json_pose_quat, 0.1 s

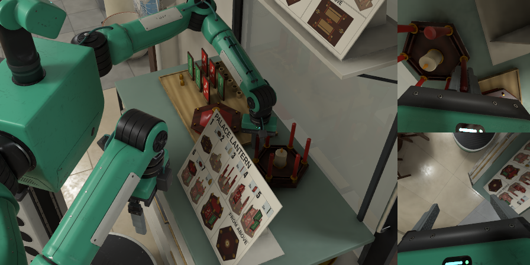R 455 -208 1308, 0 0 -100, 0 100 0, 110. L 573 365 953, 0 0 -100, -99 -13 -1, 13. Base. Camera 733 -708 2064, -23 68 -70, 95 31 -2
{"right": {"position": [0.455, -0.208, 1.308], "rotation": [0.001, 0.000, -1.000, 0.000], "gripper": 0.110}, "left": {"position": [0.573, 0.365, 0.953], "rotation": [0.002, -0.751, 0.661, -0.001], "gripper": 0.013}, "base": [0.000, 0.000, 0.000]}

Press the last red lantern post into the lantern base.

{"right": {"rotation": [0.000, 0.000, -1.000, 0.000]}, "left": {"position": [0.574, 0.365, 0.947], "rotation": [0.002, -0.750, 0.661, -0.003], "gripper": 0.000}}
